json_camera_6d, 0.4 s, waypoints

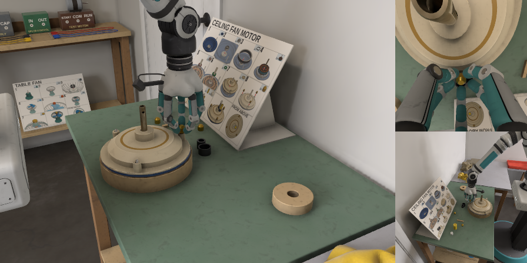R -40 -16 944, 1 89 46, 57 -38 73, 24, tips 0 -19 147, 18 -7 146, 12 17 147, -12 17 147, -19 -6 147. Base. Camera 511, -1 -89 -46
{"arm": {"position": [-0.040, -0.016, 0.944], "rotation": [-0.821, -0.257, 0.510, 0.571, -0.384, 0.726], "gripper": 0.024, "thumb": [0.000, -0.019, 0.147], "index": [0.018, -0.007, 0.146], "middle": [0.012, 0.017, 0.147], "ring": [-0.012, 0.017, 0.147], "little": [-0.019, -0.006, 0.147]}, "base": [0.000, 0.000, 0.000]}

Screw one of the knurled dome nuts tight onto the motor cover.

{"arm": {"position": [-0.040, -0.016, 0.943], "rotation": [-0.973, 0.109, -0.203, -0.230, -0.447, 0.864], "gripper": 0.024, "thumb": [0.000, -0.019, 0.147], "index": [0.019, -0.007, 0.147], "middle": [0.012, 0.016, 0.147], "ring": [-0.012, 0.017, 0.147], "little": [-0.019, -0.006, 0.147]}, "base": [0.000, 0.000, 0.000]}
